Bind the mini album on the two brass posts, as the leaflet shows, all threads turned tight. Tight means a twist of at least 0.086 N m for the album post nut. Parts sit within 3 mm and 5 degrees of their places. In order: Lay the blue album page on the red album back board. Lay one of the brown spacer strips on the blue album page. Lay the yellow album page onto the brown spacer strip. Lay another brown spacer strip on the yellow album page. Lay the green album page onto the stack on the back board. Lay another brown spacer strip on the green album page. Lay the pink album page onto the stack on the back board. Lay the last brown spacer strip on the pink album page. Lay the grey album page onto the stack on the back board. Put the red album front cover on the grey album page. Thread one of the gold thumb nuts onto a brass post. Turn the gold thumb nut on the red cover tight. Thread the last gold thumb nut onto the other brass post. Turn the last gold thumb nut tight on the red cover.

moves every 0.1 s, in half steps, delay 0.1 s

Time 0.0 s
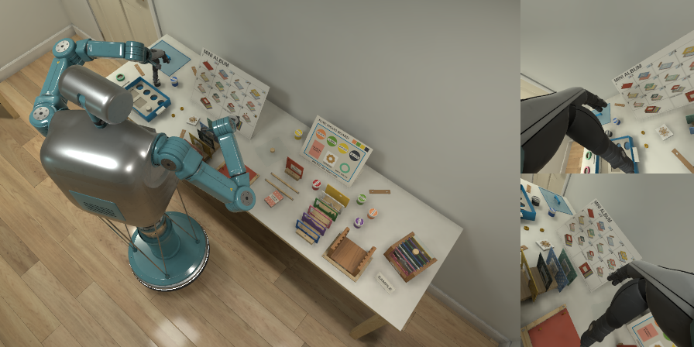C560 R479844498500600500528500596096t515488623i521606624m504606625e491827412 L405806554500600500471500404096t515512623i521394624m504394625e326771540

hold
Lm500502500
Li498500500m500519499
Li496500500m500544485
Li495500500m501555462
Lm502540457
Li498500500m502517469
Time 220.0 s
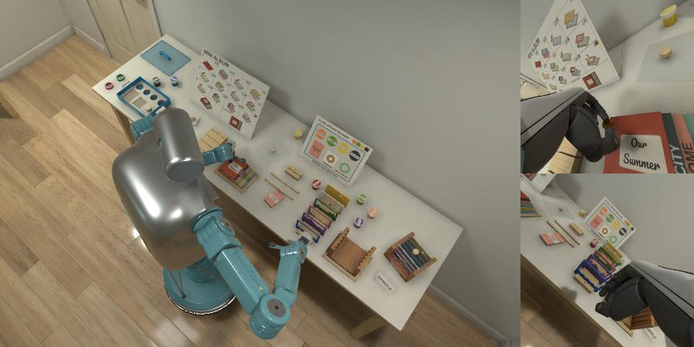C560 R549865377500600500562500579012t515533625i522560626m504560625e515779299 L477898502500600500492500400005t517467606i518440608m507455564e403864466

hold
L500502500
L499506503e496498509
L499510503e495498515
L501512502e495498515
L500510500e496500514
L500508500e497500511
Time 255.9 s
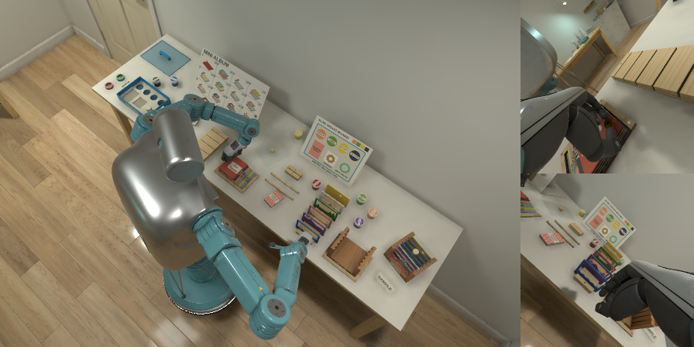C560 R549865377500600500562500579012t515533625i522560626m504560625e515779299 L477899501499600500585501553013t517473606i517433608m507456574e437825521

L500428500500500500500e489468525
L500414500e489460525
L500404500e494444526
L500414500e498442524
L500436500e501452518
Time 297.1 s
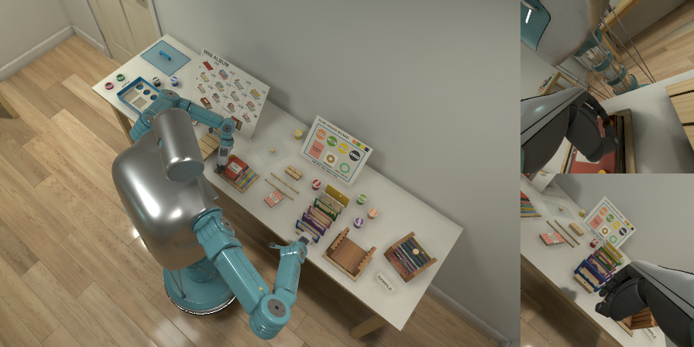C560 R549865377500600500562500579012t515533625i522560626m504560625e515779299 L466901488501600500536500593004t518467606i518440608m507456563e417828525

L501498497501608502500e589492482
L499498498503594501500
L500498500503576501500
L500498500500546500500
hold
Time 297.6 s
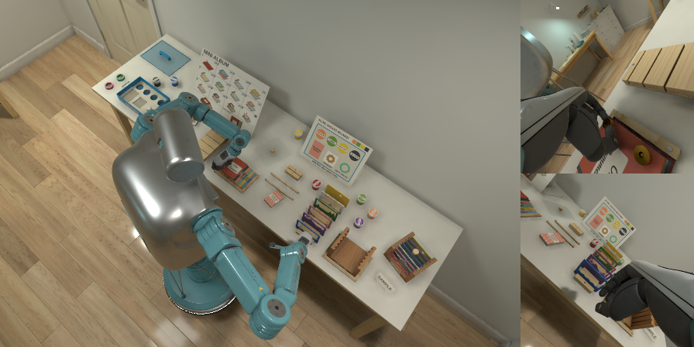C560 R549865377500600500562500579012t515533625i522560626m504560625e515779299 L466901488500600500593500536004t518467606i518440608m507456563e433827521

hold
Lt500495498i501505498m500499500
Lt500498499i500502499
Lt500501500i500499500m500501500
Lm500501500
Lt500502500i500498499
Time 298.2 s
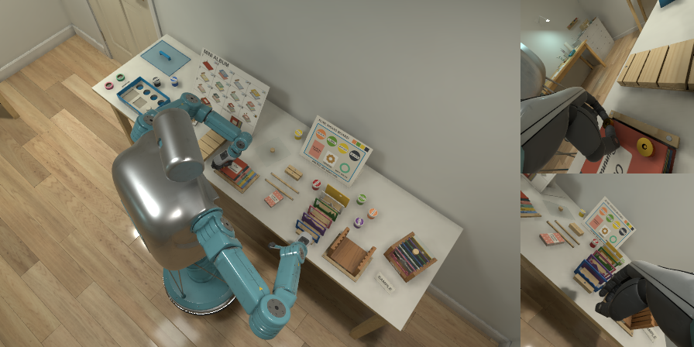C560 R549865377500600500562500579012t515533625i522560626m504560625e515779299 L466901488500600500594500534006t518468606i518438608m507456563e433827521

Lt500503500
Li500498500
Lt500501500m500500502
L500500500500498500500m500500506
L502500499500480500500
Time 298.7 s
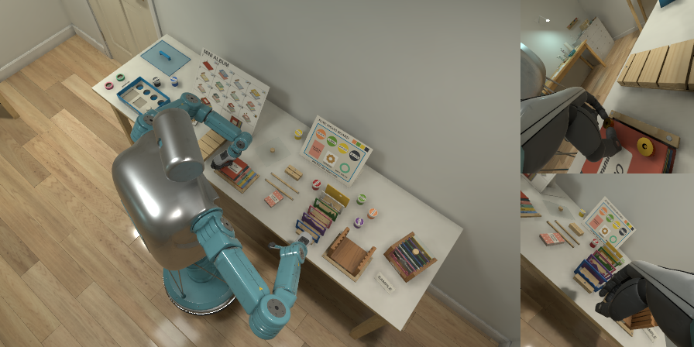C560 R549865377500600500562500579012t515533625i522560626m504560625e515779299 L466900488500600500594500534010t518471606i518436608m507456565e433827521

L502502499500456500500m500500506
L501502502500428500500m499500506e459498517
L501500502500406500500
L501500502500394500500
L501500502500392500500m500500501
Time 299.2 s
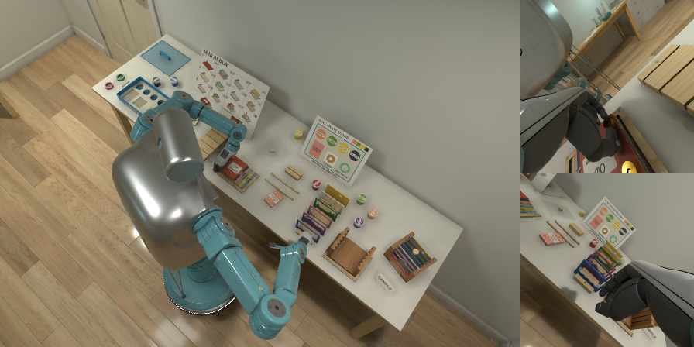C560 R549865377500600500562500579012t515533625i522560626m504560625e515779299 L467901488500600500551500586010t518471606i518436608m506457573e420827525

L501500502500392500500
L501500502499392498500e408482516
L499500503499390498500
L499500503499392498500
L499500503500398500500
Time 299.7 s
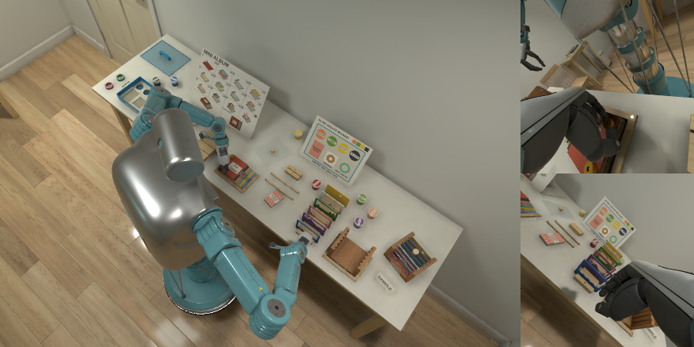C560 R549865377500600500562500579012t515533625i522560626m504560625e515779299 L467901489499600501455499589009t518471606i518436608m506457574e397823528

L500500500499406498500e428502483
L501498497499410498500e426528464
L496500498500412500500e428542451
L497500499502412499500
L500500500502404499500
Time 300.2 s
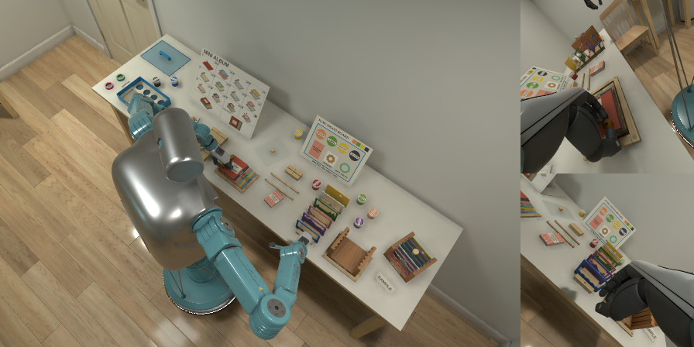C560 R549865377500600500562500579012t515533625i522560626m504560625e515779299 L466901489499600500404499527009t518471606i518436608m506457574e379829519

L501500502502394499500
L498500504502388499500
L497500502502388499500
L496500500503388501500t499500500
L497500499501390502500
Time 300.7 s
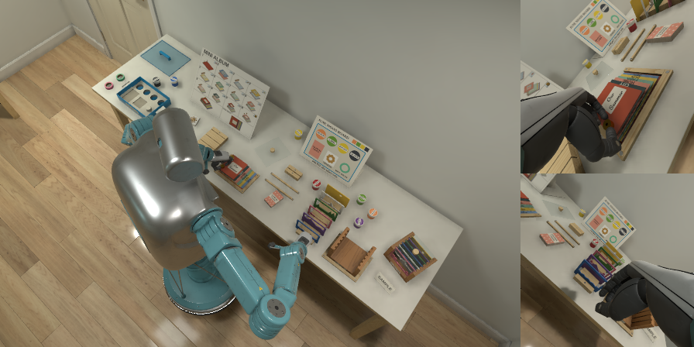C560 R549865377500600500562500579012t515533625i522560626m504560625e515779299 L466900489501600499424500435010t518471606i518436608m506457574e375851488

L496502498501390502500
L497502495501392502500t500499500e581548380
L499500494501406502500e583532419
L502500495501428502500
L500500496499460503500
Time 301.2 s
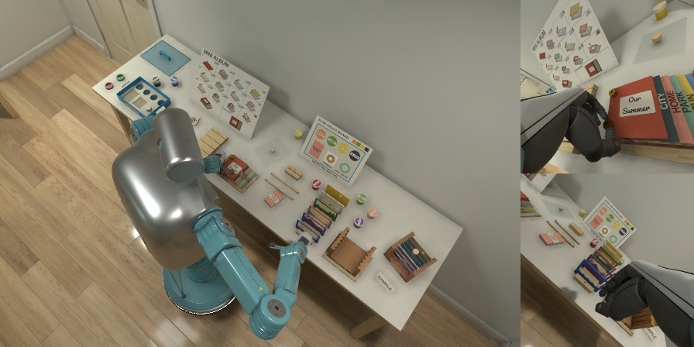C560 R549865377500600500562500579012t515533625i522560626m504560625e515779299 L465901489501600500502500400009t517471607i518436608m506457574e392862462

L501500497499486503500t501500500
hold
hold
Lt500497500i500503500
Lt500495500i500505500
hold
